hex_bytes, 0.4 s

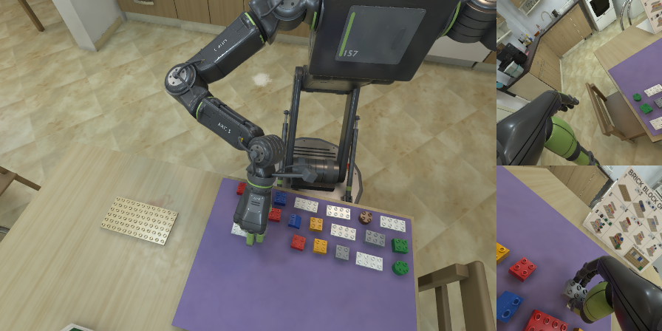R 19 684 240, -1 100 0, -26 0 -96, 25, tips 15 28 124, 24 68 125, 6 69 125, -9 41 57, -21 41 52. L 548 434 240, -1 100 0, 11 0 99, 96, tips 15 12 123, 21 -106 124, 4 -106 125, -13 -107 122, -28 -104 102. Base. Camera 738, -1 85 53, 100 1 0

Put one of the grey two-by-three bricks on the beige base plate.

3428BD7FF81A7F8800E4D7FF7D980D80180E80280181D8107FF80E7F27FC80C7F580A8037FC800800800000800800800800800800800800800800800800800800800800800800
